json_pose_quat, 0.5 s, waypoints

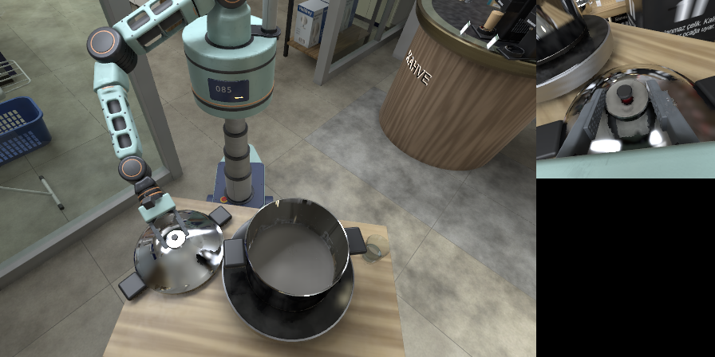R 701 -109 81, 73 55 -41, 61 -80 1, 53. Camera 1029 104 815, -60 5 -80, 1 100 5
{"arm": {"position": [0.701, -0.109, 0.081], "rotation": [0.171, -0.796, -0.270, -0.514], "gripper": 0.053}}

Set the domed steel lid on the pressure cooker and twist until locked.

{"arm": {"position": [0.700, -0.109, 0.091], "rotation": [0.172, -0.794, -0.269, -0.517], "gripper": 0.043}}
